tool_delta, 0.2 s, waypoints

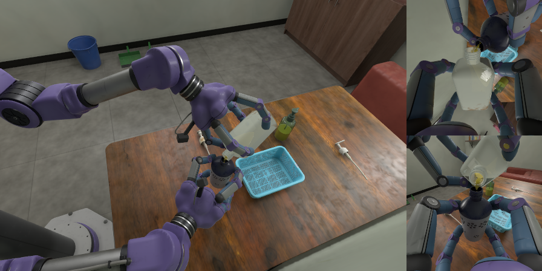R 68 562 277, 50 27 82, 50 68 -53, 80, tips 0 -51 178, 52 4 178, 1 49 178, -49 -3 178. L 130 450 335, 76 61 -24, -64 76 -9, 98, tips 0 59 179, 60 -4 178, 4 -58 178, -59 4 178. Camera 1471, 3 80 59, 100 -3 0

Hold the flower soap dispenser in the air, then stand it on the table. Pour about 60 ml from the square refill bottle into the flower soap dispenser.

R500500500500500500485t501510497i485496496m498486496r513503496 L495505506489507488485t500489498i484504497m496515497r516496497
